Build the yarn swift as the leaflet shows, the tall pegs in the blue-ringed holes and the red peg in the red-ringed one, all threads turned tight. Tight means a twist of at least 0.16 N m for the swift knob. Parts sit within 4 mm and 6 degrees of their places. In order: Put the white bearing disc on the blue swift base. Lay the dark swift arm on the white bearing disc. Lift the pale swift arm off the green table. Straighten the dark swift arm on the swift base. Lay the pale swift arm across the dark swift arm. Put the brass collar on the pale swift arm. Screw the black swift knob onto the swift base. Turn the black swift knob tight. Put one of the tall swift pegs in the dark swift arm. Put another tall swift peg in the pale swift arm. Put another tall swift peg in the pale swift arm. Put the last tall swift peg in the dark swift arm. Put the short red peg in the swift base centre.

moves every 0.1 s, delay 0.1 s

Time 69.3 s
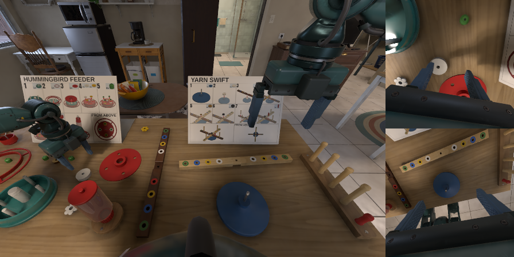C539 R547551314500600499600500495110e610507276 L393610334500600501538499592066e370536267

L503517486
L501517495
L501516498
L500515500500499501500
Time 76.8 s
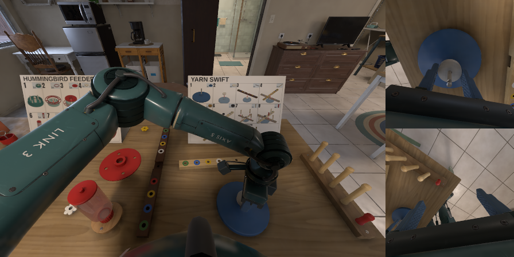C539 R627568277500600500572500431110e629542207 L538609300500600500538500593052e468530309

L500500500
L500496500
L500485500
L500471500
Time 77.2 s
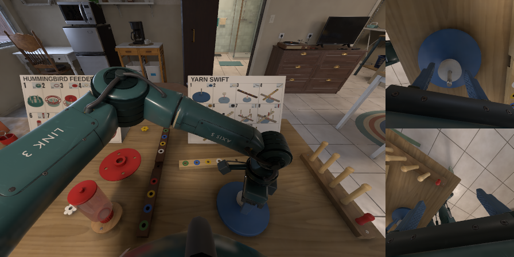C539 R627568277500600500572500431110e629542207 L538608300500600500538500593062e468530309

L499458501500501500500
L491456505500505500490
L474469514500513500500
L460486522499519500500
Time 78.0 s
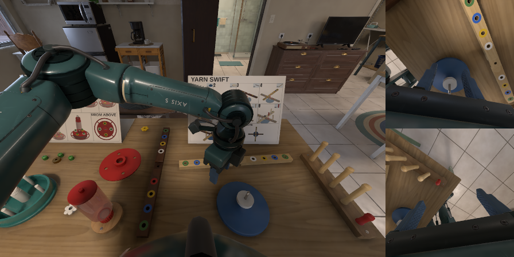C539 R627568277500600500572500431110e629542207 L516592312500600500569500572052e445522312

L453515525500523500500e456507497
L453515526500523500500
L453514525500523500500
L453514525499524500500
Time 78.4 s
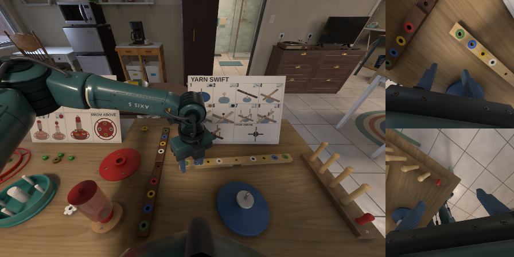C539 R627568277500600500572500431110e629542207 L495599323500600501590499544052e425526311

L454514525500524500500
L455516525500523501500
L457519524500521501500
L464521520500518500500
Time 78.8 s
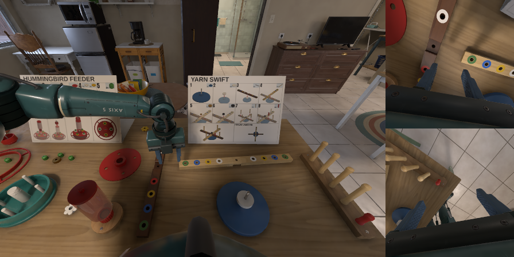C539 R627568277500600500572500431110e629542207 L475605334500600500599500512052e410531307

L476522513500512500500
L488518506500506500500e497507499
L497510502e500500500
Le500500500
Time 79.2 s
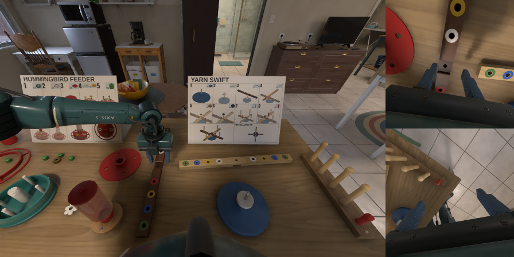C539 R627569277500600500572500431110e629542207 L466614338500600500600500497052e404536304

L500500500
hold
L498502499
L494508497500499500500
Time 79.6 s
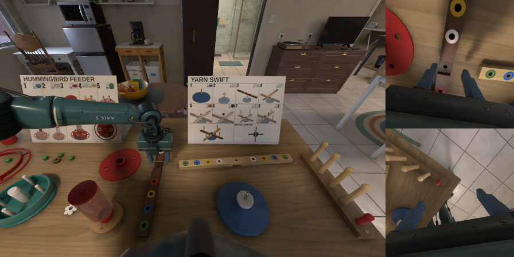C539 R627568277500600500572500431110e629542207 L466614339500600500600500497052e404536304

L492513496501498500500
L495516497
L499514499
L500508501
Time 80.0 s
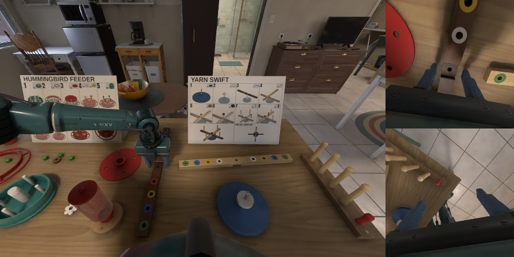C539 R627568277500600500572500431110e630542207 L464619337500600501600500499052e402538303

L500503500
hold
hold
L500500500500500500460
L500500500500500500460
L500500500500500500460
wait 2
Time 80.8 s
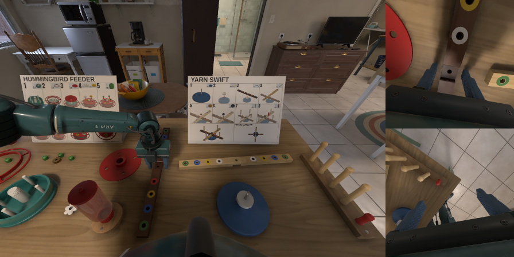C539 R627569277500600500572500431110e629542207 L464621337500600501600500499052e402539304

hold
L500500500500500500460
L500500500500500500466
hold
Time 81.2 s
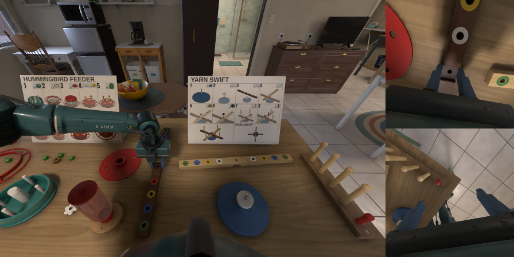C539 R627569277500600500572500431110e629542207 L464621337500600501600500499032e402539304

hold
L500495500
L500485500
L503472499500498500500
L509460496500495500500
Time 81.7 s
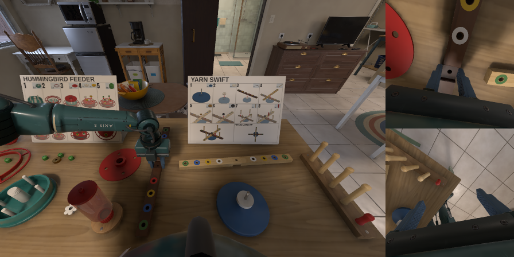C539 R627569277500600500572500431110e629542207 L464618337500600501600500499032e402538303

L517456491500491501500e507476502
L527459486500487501500e516476506
L536467482500482500500e523480509
L542475479500479500500
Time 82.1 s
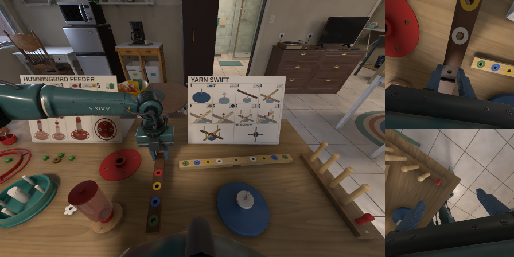C539 R627569277500600500572500431110e630542207 L471601334499600501599500512032e405529304

L544481477500478500500
L546486477500477500500
L547489477500476500500
L547492476500476500500
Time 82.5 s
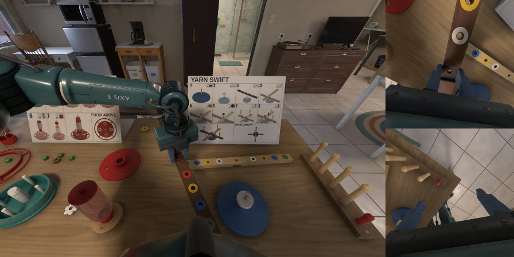C539 R627569277500600500572500431110e629542207 L490593325499600501590500543032e418523309

L547494476500476500500e544489505
L547495476500476500500
L547495477500475500500
L548495476500475499500
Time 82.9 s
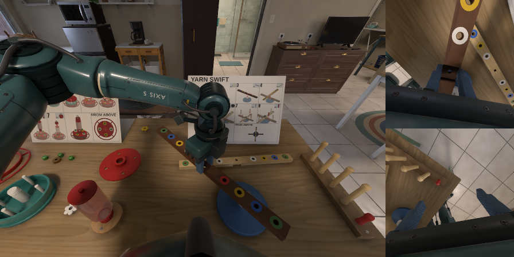C539 R627568277500600500572500431110e629542207 L510589314499600500569501572032e438519311

L547497476501476499500
L546500477501477500500
L539506481500480500500
L526512487500487499500
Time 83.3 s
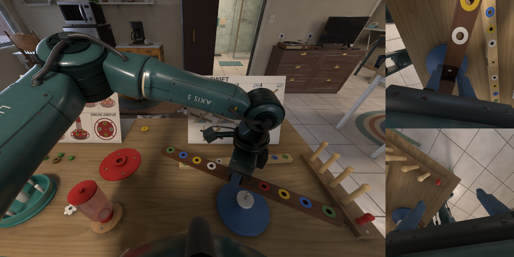C539 R627568277500600500572500431110e629542207 L530588304499600500539500592032e458518309

L513514494500494499500
L504508498
L501502500500499500500
hold
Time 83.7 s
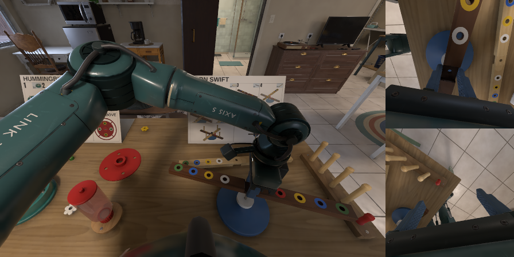C539 R627568277500600500572500431110e630542207 L538593300500600500527500596032e466520308

hold
L500501500
L500504500
L500506500
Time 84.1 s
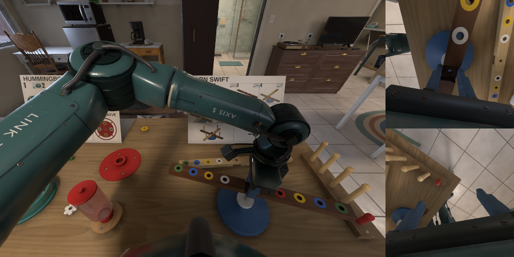C539 R627568277500600500572500431110e629542207 L538593301499600500527500596032e466520308

L500507500
L500508500
L500509500
L501512500
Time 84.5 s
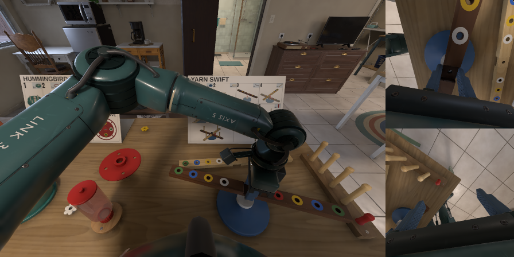C539 R627568277500600500572500431110e629542207 L538597300499600500527501596032e466522308

L501516500
L500517500
L500517500
L500512500
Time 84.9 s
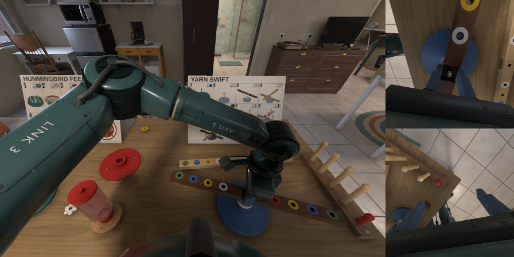C539 R627568277500600500572500431110e629542207 L538604300499600500527500596032e467525308

L500507500
hold
hold
hold
L500501500500500500516
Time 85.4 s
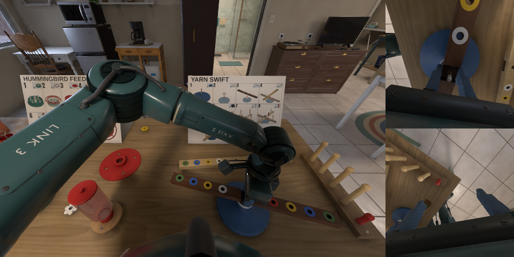C539 R627568277500600500572500431110e630542207 L538606300499600500527500596032e468527308

hold
L500501500
hold
R496502504500502500460 L500494500
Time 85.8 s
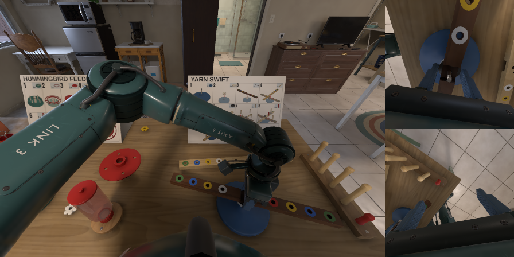C539 R627568277500600500572500431110e629542207 L538606300500600500527500596048e468527308

R488506511500504501460e503493507 L500483500
R478511518500506501460e505491514 L498469500
R470515525500508500460 L494458500
R465518530500510500462 L483457500
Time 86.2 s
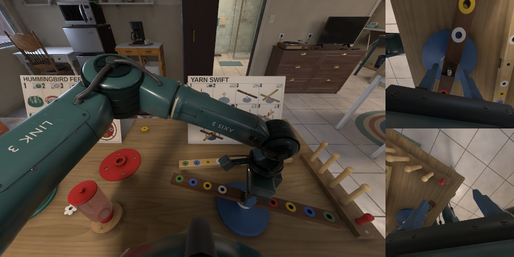C539 R623571281500600500569500427090e630540210 L538600300500600500527500596048e466524308

R463519533500510500500 L467465499
R462519533500510500500 L454476498
R462518533501511501500 L448483497e450483501
R462519533501511501500 L446488497
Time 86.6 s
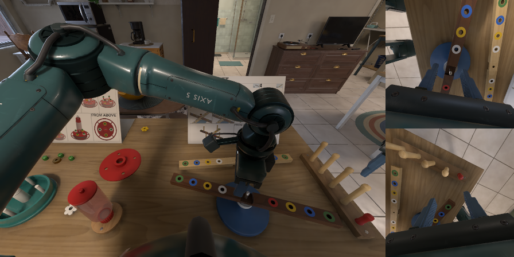C539 R607579294500600499557499418054e633538226 L526585300500600500527500596048e453514309

R463519532500511501500 L446491497
R462519532500511500500 L446492498
R462519533501511500500 L445492497
R462519533501511500500 L445492497
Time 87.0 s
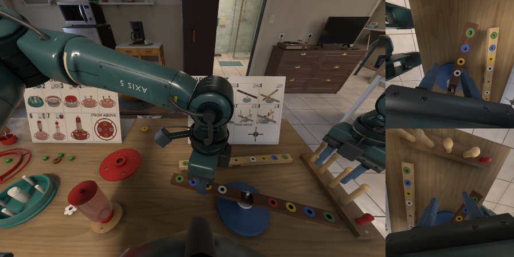C539 R591587308500600499543499410052e632540246 L503580299500600500527500596048e430510307

R463518532500511501500 L446492497e444500479
R462519533500511501500 L446492497e444502474
R463519533501511500500 L446492497e444505469
R462519533501511500500 L445492497e445509464
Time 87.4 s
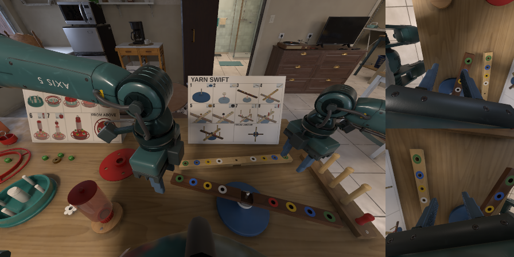C539 R576596322500600499528499404052e625543266 L480576298500600500527500596048e406510299

R462519532501511500500 L445491497e447513460
R464521531500510500500 L446491497e451516456
R467523529501509501500 L447492498
R475524522501507501500 L447492498
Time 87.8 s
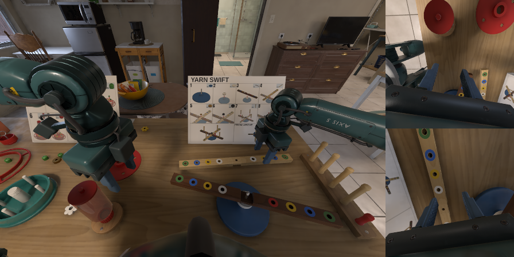C539 R560604336500600499512499401052e613548284 L457572297500600500527500596048e383516282

R486522514501504500500 L446491498500500500500
R494517506500502500500 L447491497
R498508502 L449492497
L456493498
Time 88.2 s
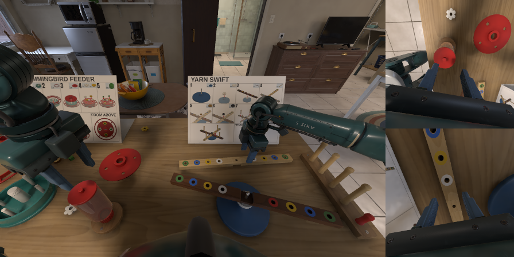C539 R552614343500600500505500400052e605552290 L434568295501600501527499596048e369527261

L466495499
L478497500
hold
hold
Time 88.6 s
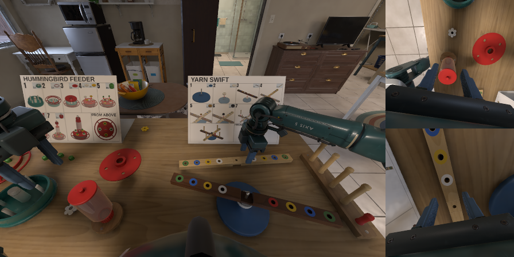C539 R552614343500600500505500400052e605552290 L420566295501600500527499596048e365534249

hold
R498508499500499500500
R496516497501498499500e498503501
R497520498
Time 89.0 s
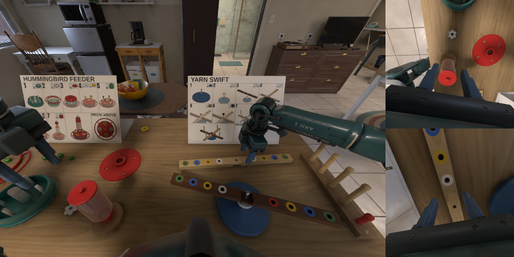C539 R552615343499600500505500400052e605553290 L419566295500600500527500596048e365535248

R499517500500499500500
R500511500
hold
hold
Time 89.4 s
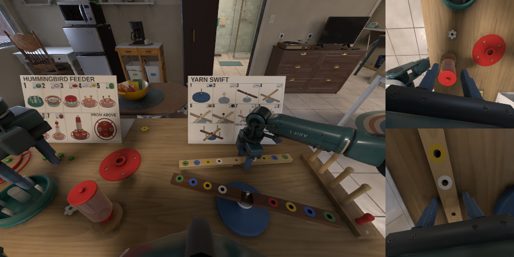C539 R551622342500600500507500400052e604555290 L419566295500600500527500596048e365534248

hold
R500500500500500500460
R500500500500500500460
R500500500500500500460
R500500500500500500460
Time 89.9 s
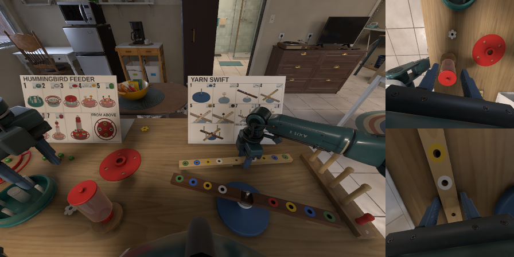C539 R551622342500600500507500400040e604555290 L419566295500600500527500596048e365534248

hold
hold
R500494500 L495502504500498500500
R500484500 L488507510500494500500
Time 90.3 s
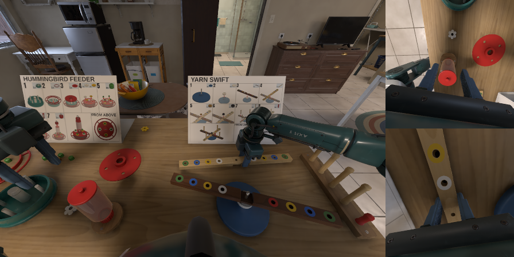C539 R551622342500600500507500400031e604555290 L419566295500600500527500596048e365534248

R500470499500499500500 L480512518500489500500
R499458497500498500500 L473517525500484500500
R499451494500495500500 L467520530500481500500
R497450490500490500500 L465521532500480500500
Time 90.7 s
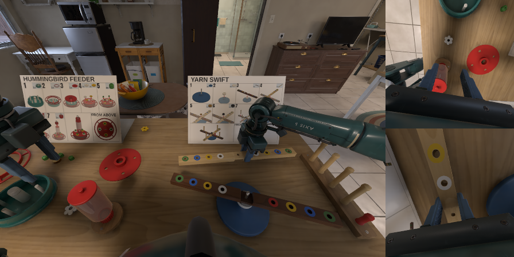C539 R551611342500600500509500400031e605550290 L411571302500600500512500599048e364536247

R495455486500485500500 L464522532501479500500
R494463481500481500500 L464522533501479500500
R494473478500479500500 L464522533501479500500
R493482478499478500500 L464521533501479500500
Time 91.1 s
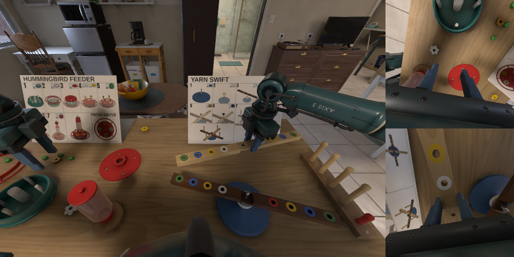C539 R549592336500600501529501404031e608543289 L396580315500600500482501598048e365537248

R493490478499477499500 L465521533501479501500e505494516
R493495478500477499500 L465522533500479501500
R493498477500477500500 L464521534501479500500
R493500477499477500500 L464523533501480500500
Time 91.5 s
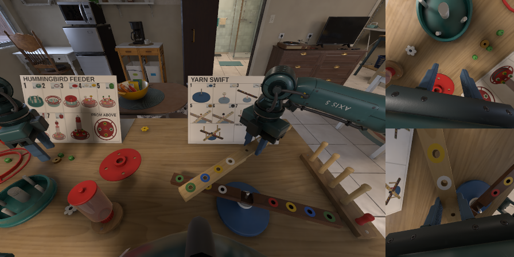C539 R546587327501600501559500419031e609541288 L381590329500600499453500588048e366535255

R492502477499477500500 L465525532501480500500
R492503477500477500500 L467528531500480500500
R493505477500477500500e503499497 L471531529500482500500
R493507478499477500500 L476535524501486501500e516508533
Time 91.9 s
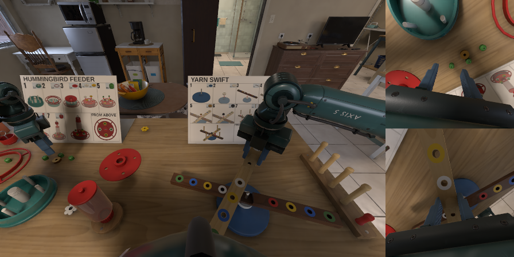C539 R543587317500600501583500444031e611541286 L365600342501600499429501571048e371535268

R494510481499480500500 L483535517501490501500
R495515486500485500500 L491529510501494500500
R497514491500492500500 L497519505
L499508502
